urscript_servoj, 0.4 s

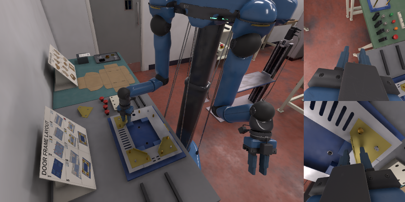R joints 12 -13 114 0 -102 -26, 349 -274 60, 0 0 -100, 25 -97 0, 30. L joints 37 -3 141 1 -103 -1, 395 446 285, 48 33 -81, 57 -82 0, 30. Torso joints 804. Base. Camera 874 281 861, -64 -43 -64, -58 81 3
servoj([0.2108, -0.2231, 1.9972, -0.0016, -1.7717, -0.4625]) # right
rq_move(172) # right
servoj([0.6432, -0.0444, 2.4583, 0.0210, -1.7909, -0.0229]) # left
rq_move(172) # left
set_torso([0.804])
set_base([0.000, 0.000, 0.0000])

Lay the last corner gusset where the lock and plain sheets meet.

servoj([0.3652, -0.1529, 2.0173, 0.0124, -1.8187, -0.3259]) # right
servoj([0.6404, -0.0440, 2.4581, 0.0189, -1.7911, -0.0215]) # left
set_base([0.000, 0.000, 0.0002])
